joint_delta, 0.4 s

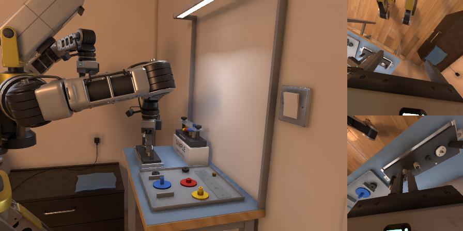R joints 104 23 -110 93 -77 75 -74, 456 -74 859, 0 0 -100, 64 77 0, 13. L joints 129 44 -90 121 -51 98 -100, 292 137 1064, 0 0 -100, 0 100 0, 110. Torso joints 322. Base. Camera -40 -886 1168, 59 79 -18, 80 -59 3

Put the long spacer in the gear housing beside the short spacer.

R499500499500499499501515 B500500500
